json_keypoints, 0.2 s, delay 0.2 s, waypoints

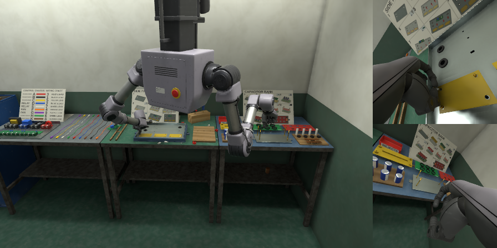R 461 -310 1007, 0 0 -100, 100 0 0, 11, tips 15 28 108, 22 65 109, 5 43 74, -11 40 66, -27 38 59. L 273 575 808, -7 14 -99, -69 -73 -5, 0, tips 15 -39 108, 22 -56 110, 5 -44 65, -12 -41 58, -27 -38 54. Base. Camera -881 -639 1599, 76 51 -40, 56 -83 -1
{"right": {"points": [460.5, -310.2, 1126.6, 445.3, -310.4, 1006.6, 476.1, -310.5, 1006.6], "thumb": [15.3, 28.1, 108.2], "index": [22.5, 64.6, 109.4], "middle": [5.0, 43.3, 74.0], "ring": [-11.3, 39.9, 65.8], "little": [-27.1, 38.1, 59.3]}, "left": {"points": [281.1, 558.4, 926.7, 266.0, 567.3, 807.6, 279.7, 581.8, 808.6], "thumb": [15.0, -39.1, 107.7], "index": [21.7, -55.9, 109.8], "middle": [5.0, -43.5, 65.5], "ring": [-11.6, -41.1, 57.5], "little": [-27.2, -37.8, 53.7]}, "base": [0.0, 0.0, 0.000]}

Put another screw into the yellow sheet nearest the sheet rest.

{"right": {"points": [459.8, -310.8, 1127.1, 444.7, -311.0, 1007.1, 475.4, -311.3, 1007.2], "thumb": [15.3, 28.7, 108.1], "index": [22.4, 64.4, 109.3], "middle": [5.0, 43.1, 73.1], "ring": [-11.4, 39.9, 65.9], "little": [-27.2, 38.0, 59.4]}, "left": {"points": [282.0, 558.3, 934.1, 266.9, 567.4, 815.0, 280.6, 581.9, 816.0], "thumb": [16.3, -43.4, 105.9], "index": [21.7, -50.5, 106.8], "middle": [5.0, -44.5, 63.1], "ring": [-11.6, -42.2, 56.4], "little": [-27.2, -38.9, 51.9]}, "base": [0.1, 0.6, 0.000]}
